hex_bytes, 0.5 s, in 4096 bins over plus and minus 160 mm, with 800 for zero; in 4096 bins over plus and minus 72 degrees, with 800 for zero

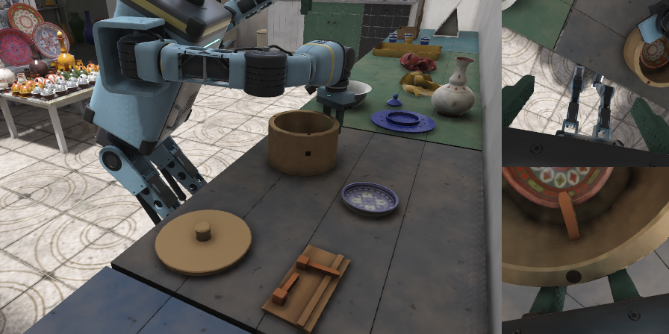R 244 435 1044, -1 100 -1, -52 0 85, 40. L 171 111 1228, 0 100 0, -23 0 -97, 110. Base. Camera 514, -1 48 88, 100 1 0

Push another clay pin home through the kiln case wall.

78C7DE56D7FF7FF81CA35800800800800800800000800800800
